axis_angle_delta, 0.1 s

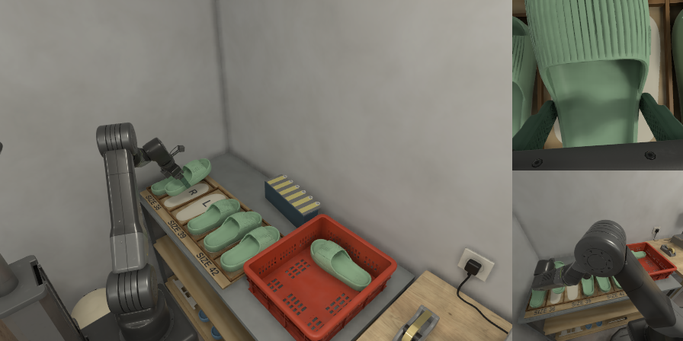R 471 507 146, 38 2 -92, 5 -100 0, 90. Base. Camera -20 -688 1034, 51 65 -56, 78 -63 -3

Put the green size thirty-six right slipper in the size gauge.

position: -0.7 3.5 -2.2; rotation: 0.14 -0.09 -0.99 2.5; gripper: 8.0
base: 0.0 0.0 0.0
